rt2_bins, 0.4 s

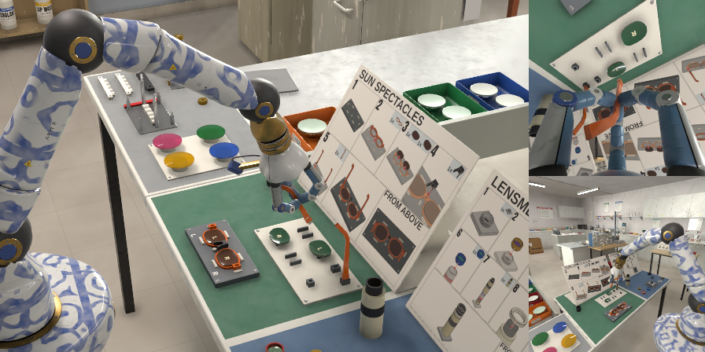R 602 46 140, 33 3 -94, 78 55 29, 2, tips 0 -10 133, 9 5 133, -6 4 132. Base. Camera 96 -1145 1033, 29 79 -54, 94 -35 -1

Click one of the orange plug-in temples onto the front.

0 85 175 128 135 119 136 211 128 129 127 128 128 128 128 128 128 128 128 128
